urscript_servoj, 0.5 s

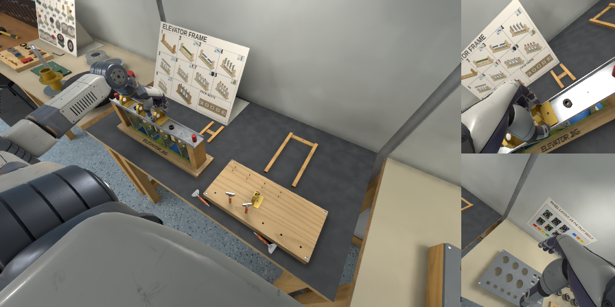R joints 117 89 -67 107 -86 102 -161, 391 -470 557, 0 0 -100, 100 0 0, 96, tips 15 -12 123, 21 106 124, 4 106 125, -13 107 122, -28 104 102. L joints -20 67 26 90 76 -62 -11, 446 593 188, -7 -3 -100, -100 0 7, 27, tips 16 -17 125, 15 -74 125, 7 -45 63, -10 -43 56, -22 -42 51. Torso joints 855. Base. Camera 112 42 700, 51 34 -79, 56 -83 0
servoj([2.0482, 1.5536, -1.1758, 1.8697, -1.5061, 1.7886, -2.8182]) # right
rq_move(0) # right
set_thumb([0.015, -0.012, 0.123]) # right
set_index([0.021, 0.106, 0.124]) # right
set_middle([0.004, 0.106, 0.125]) # right
set_ring([-0.013, 0.107, 0.122]) # right
set_little([-0.028, 0.104, 0.102]) # right
servoj([-0.3536, 1.1724, 0.4573, 1.5759, 1.3293, -1.0821, -0.1878]) # left
rq_move(183) # left
set_thumb([0.016, -0.017, 0.125]) # left
set_index([0.015, -0.074, 0.125]) # left
set_middle([0.007, -0.045, 0.063]) # left
set_ring([-0.010, -0.043, 0.056]) # left
set_little([-0.022, -0.042, 0.051]) # left
set_torso([0.855])
set_base([0.000, 0.000, 0.0000])

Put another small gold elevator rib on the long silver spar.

servoj([-0.3867, 1.1113, 0.5047, 1.5965, 1.3043, -1.0424, -0.2132]) # left
rq_move(223) # left
set_thumb([0.017, -0.030, 0.123]) # left
set_index([0.016, -0.063, 0.123]) # left
set_middle([0.007, -0.044, 0.063]) # left
set_ring([-0.010, -0.042, 0.056]) # left
set_little([-0.021, -0.041, 0.052]) # left
set_base([0.000, 0.000, -0.0002])
